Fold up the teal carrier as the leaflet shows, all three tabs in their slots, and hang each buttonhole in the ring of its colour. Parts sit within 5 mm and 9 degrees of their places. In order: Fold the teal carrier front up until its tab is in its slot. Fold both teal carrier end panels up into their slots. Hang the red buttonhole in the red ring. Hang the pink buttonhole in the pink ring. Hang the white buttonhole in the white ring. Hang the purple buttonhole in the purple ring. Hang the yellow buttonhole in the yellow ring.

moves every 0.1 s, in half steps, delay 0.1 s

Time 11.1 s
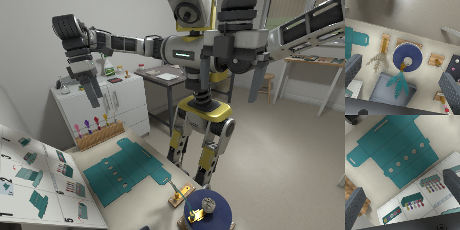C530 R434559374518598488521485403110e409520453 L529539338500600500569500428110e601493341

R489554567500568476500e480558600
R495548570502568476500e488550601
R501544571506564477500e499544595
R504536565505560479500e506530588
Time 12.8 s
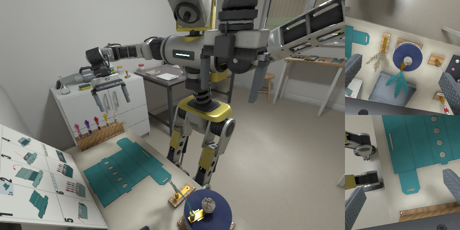C530 R435578405529591469428500431110e410536493 L529539337498600501572502431110e602495341

L493504479508472515500
L492506474511466520500
L489510470513462522500e522552491
L485512467517458523500e520556491
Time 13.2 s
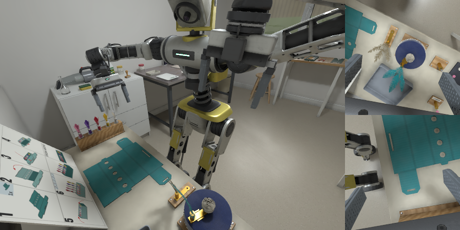C530 R435578405529591469428500431110e410536493 L527540332484599505584516449110e606505339

L479514466520454526500e514566488
L473520467524452526500
L465524468528452525500
L454526470533454523500
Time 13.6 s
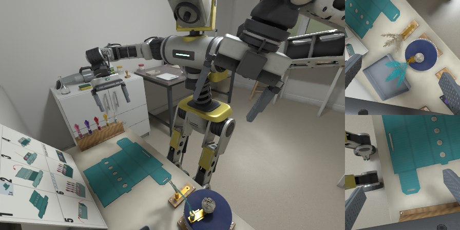C530 R435578405529591469428500431110e410536493 L522544325463592512591539484110e607522335

Re498500500 L441526474537454522500e476586474
L430528481541456521500e458596469
L412528490544462519500e443592466
L403530499546466514500e432580469
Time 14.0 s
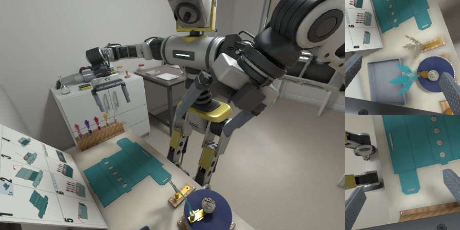C530 R435578405529591469428500431110e410536493 L509550320444580522582551527110e599540329

L395526510545472507500e418568469
L387524522542476503500e407558471
L381526534539482498500e399548476
L381528546534488491500e392538481
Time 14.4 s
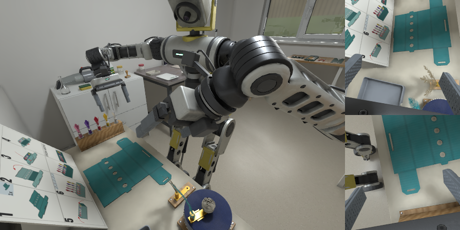C530 R435578405529591469428500431110e410536493 L486555324435568534572540557110e579553323

L382530556529492486500e389524484
L386530565523494485500e388512490
L393530572515496482500e391506499
L401530575509498481500e392496505
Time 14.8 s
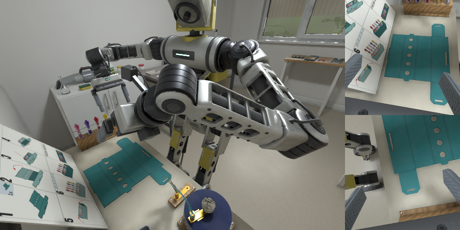C530 R435578405529591469428500431110e410536493 L461562337440567545572519567110e555557321

L410528579503498480500e397490510
L421528576499498482500e405484513
L431524574495500483500e412478516
L441522567492500485500e422474520
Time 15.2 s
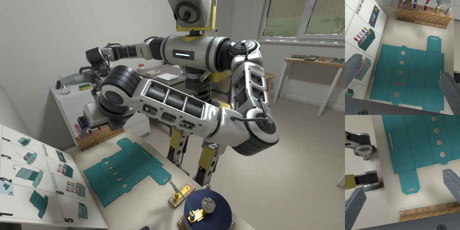C530 R435578405529591469428500431110e410536493 L442568354450574545573508568110e533554324

L450520561490498486500e432474521
L459518552488496488500e442476521
L467514543489498490500e452482521
L474510536491498494500e461482518
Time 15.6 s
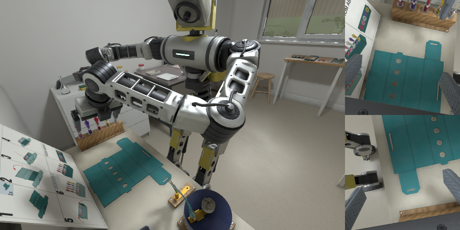C530 R435578405529591469428500431110e410536493 L432572367458582539573505568110e520548329

L481508527490498496500e471484514
L487506518494500497500e478488511
L492504509496500497500
hold
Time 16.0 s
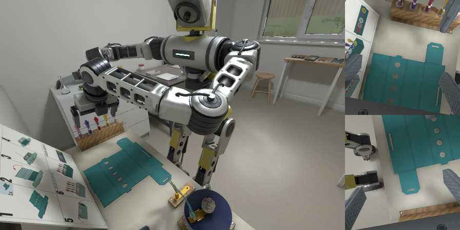C530 R435578405529591469428500431110e410536493 L428574372460585534573507568110e515546331

L500500502
hold
hold
R500518500500502500474 L497514495500500500460
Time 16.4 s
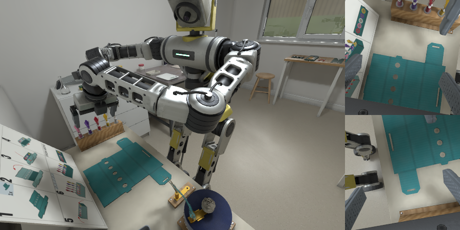C530 R435578405529591469428500431110e410536493 L427574372461586533573507568110e515546331

R500538500 L491528491500500500460
R500562500500500498500 L486542486502500500460
R498578500 L480552483500500500460
R500590500 L479560480500500500460
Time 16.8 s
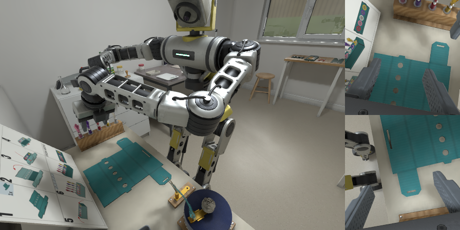C530 R435590405529591469427500431084e411540494 L425582369461586534573507568032e515549333

R502592502 L479562478500500500468
R500590502 L479560478
R500582500 L481554481
R500564500 L484542485
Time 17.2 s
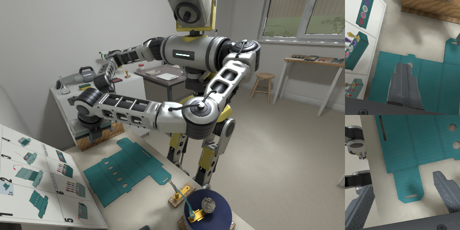C530 R435609405529591469427500431084e412547493 L420595365461586534573506568000e513554336

R500544500 L490530488
R500522500 L495516495
hold
R500500500
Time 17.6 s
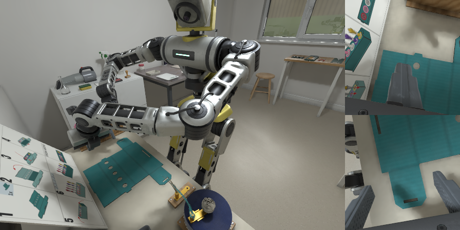C530 R435615405529591469427500431084e412549492 L419599364461586534573507568000e512555337

hold
R500504500502500500492
R498524498
R498546498
R498558498500498500500
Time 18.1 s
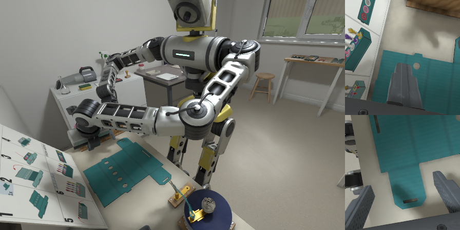C530 R435619405529591470427501431084e413551491 L419599364461586534573507568000e512555337

R498554498
R500538498
R500522500
R498510500
